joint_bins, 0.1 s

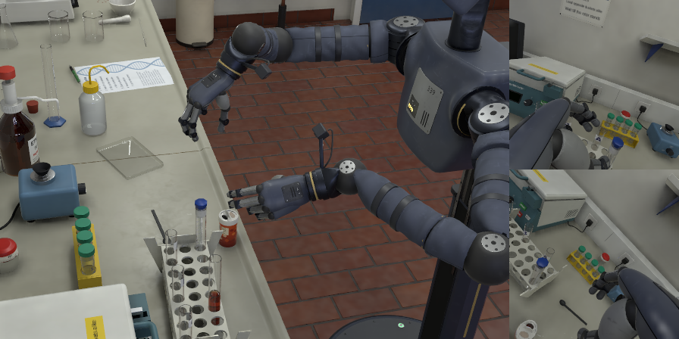R joints 82 20 -60 89 -127 91 -137, 620 -41 1193, -1 0 -100, 97 24 -1, 52, tips 15 14 124, 24 81 125, 6 81 125, -10 40 66, -21 39 60. L joints 63 60 -71 125 14 -54 131, 588 158 1155, 53 -66 -53, -83 -53 -17, 45, tips 15 -17 124, 24 -77 125, 6 -78 125, -10 -40 65, -21 -39 59. Torso joints 786. Camera 931 1337 2054, -24 -79 -56, -96 26 5

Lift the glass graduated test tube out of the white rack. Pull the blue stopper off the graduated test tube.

130 117 124 114 127 122 124 144 128 128 128 128 128 128 128 128 128 128 128 128 128 128 128 107 118 135 120 93 129 156 124 128 130 128 128 126 128 128 126 128 128 128 129 128 128 128 128
